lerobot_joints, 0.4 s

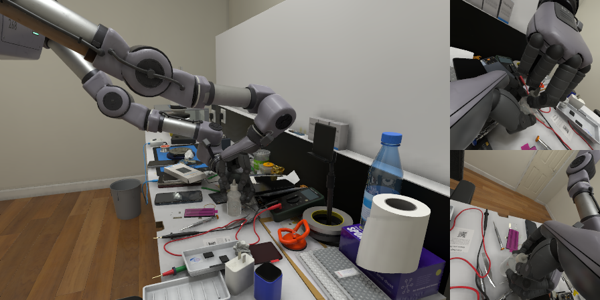R joints 53 -11 28 20 -108 -133, 534 -105 89, -1 1 -100, -83 56 1, 15, tips 16 29 124, 22 60 126, 5 57 125, -12 43 56, -28 40 51. L joints 31 -14 43 59 -60 -24, 535 -105 48, -36 -79 -50, -91 42 -1, 31, tips 17 -24 124, 22 -69 125, 5 -70 124, -12 -43 56, -28 -40 51. Torso joints 493. Base. Camera 319 -733 378, 28 92 -28, 96 -29 -1
{"right_j1.pos": 52.9, "right_j2.pos": -11.5, "right_j3.pos": 28.0, "right_j4.pos": 19.9, "right_j5.pos": -108.2, "right_j6.pos": -133.1, "right_grip.pos": 15, "right_thumb_x.pos": 15.6, "right_thumb_y.pos": 29.2, "right_thumb_z.pos": 123.8, "right_index_x.pos": 21.6, "right_index_y.pos": 60.2, "right_index_z.pos": 125.5, "right_middle_x.pos": 5.0, "right_middle_y.pos": 57.2, "right_middle_z.pos": 125.1, "right_ring_x.pos": -11.8, "right_ring_y.pos": 43.1, "right_ring_z.pos": 55.7, "right_little_x.pos": -27.7, "right_little_y.pos": 39.9, "right_little_z.pos": 51.1, "left_j1.pos": 31.4, "left_j2.pos": -14.3, "left_j3.pos": 42.7, "left_j4.pos": 59.0, "left_j5.pos": -59.7, "left_j6.pos": -23.6, "left_grip.pos": 32, "left_thumb_x.pos": 17.0, "left_thumb_y.pos": -23.9, "left_thumb_z.pos": 124.3, "left_index_x.pos": 22.5, "left_index_y.pos": -69.3, "left_index_z.pos": 125.2, "left_middle_x.pos": 5.0, "left_middle_y.pos": -70.3, "left_middle_z.pos": 123.9, "left_ring_x.pos": -11.8, "left_ring_y.pos": -42.8, "left_ring_z.pos": 55.7, "left_little_x.pos": -27.8, "left_little_y.pos": -40.3, "left_little_z.pos": 50.9, "t1.pos": 492.7, "forward.pos": 0.0, "left.pos": 0.0, "turn_left.pos": 0.0}

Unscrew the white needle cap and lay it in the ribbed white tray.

{"right_j1.pos": 52.6, "right_j2.pos": -11.8, "right_j3.pos": 28.7, "right_j4.pos": 18.9, "right_j5.pos": -108.5, "right_j6.pos": -133.5, "right_grip.pos": 0, "right_thumb_x.pos": 15.3, "right_thumb_y.pos": 40.6, "right_thumb_z.pos": 120.4, "right_index_x.pos": 20.6, "right_index_y.pos": 49.9, "right_index_z.pos": 122.3, "right_middle_x.pos": 5.0, "right_middle_y.pos": 52.1, "right_middle_z.pos": 122.8, "right_ring_x.pos": -11.6, "right_ring_y.pos": 43.3, "right_ring_z.pos": 55.7, "right_little_x.pos": -27.4, "right_little_y.pos": 39.5, "right_little_z.pos": 51.3, "left_j1.pos": 30.9, "left_j2.pos": -14.2, "left_j3.pos": 42.5, "left_j4.pos": 58.7, "left_j5.pos": -59.7, "left_j6.pos": -23.7, "left_grip.pos": 17, "left_thumb_x.pos": 19.5, "left_thumb_y.pos": -69.4, "left_thumb_z.pos": 103.1, "left_index_x.pos": 20.5, "left_index_y.pos": -43.5, "left_index_z.pos": 115.9, "left_middle_x.pos": 5.0, "left_middle_y.pos": -46.1, "left_middle_z.pos": 114.1, "left_ring_x.pos": -11.6, "left_ring_y.pos": -42.4, "left_ring_z.pos": 56.0, "left_little_x.pos": -27.5, "left_little_y.pos": -39.9, "left_little_z.pos": 51.2, "t1.pos": 492.1, "forward.pos": 0.1, "left.pos": 0.0, "turn_left.pos": 0.0}
